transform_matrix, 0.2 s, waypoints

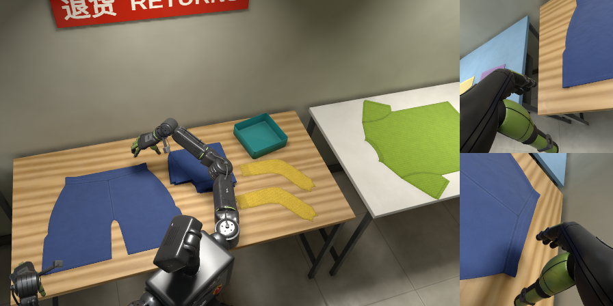R 630 -315 157, 16 -9 -98, 61 79 2, 96, tips 15 -9 124, 21 103 125, 4 104 125, -12 104 122, -28 102 103. L 408 379 232, 0 0 -100, -99 14 0, 96, tips 15 9 124, 21 -104 125, 4 -105 125, -12 -105 122, -28 -103 103. Base. Camera -403 424 1673, 38 -52 -77, -74 -66 8
right matrix: -0.775 0.612 0.156 0.630 0.606 0.790 -0.091 -0.315 -0.179 0.024 -0.984 0.157; gripper: 0.096; thumb: 0.015 -0.009 0.124; index: 0.021 0.103 0.125; middle: 0.004 0.104 0.125; ring: -0.012 0.104 0.122; little: -0.028 0.102 0.103
left matrix: -0.136 -0.991 -0.003 0.408 -0.991 0.136 0.001 0.379 0.000 0.003 -1.000 0.232; gripper: 0.096; thumb: 0.015 0.009 0.124; index: 0.021 -0.104 0.125; middle: 0.004 -0.105 0.125; ring: -0.012 -0.105 0.122; little: -0.028 -0.103 0.103
base: 0.000 0.000 0.000

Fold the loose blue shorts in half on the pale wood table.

right matrix: -0.772 0.615 0.158 0.632 0.610 0.788 -0.086 -0.314 -0.178 0.030 -0.984 0.145; gripper: 0.093; thumb: 0.015 -0.005 0.125; index: 0.021 0.100 0.126; middle: 0.004 0.103 0.125; ring: -0.012 0.101 0.122; little: -0.028 0.101 0.104
left matrix: -0.322 -0.947 -0.001 0.412 -0.947 0.322 0.000 0.315 0.000 0.001 -1.000 0.232; gripper: 0.094; thumb: 0.015 0.006 0.124; index: 0.021 -0.102 0.125; middle: 0.004 -0.103 0.125; ring: -0.012 -0.103 0.122; little: -0.028 -0.102 0.104
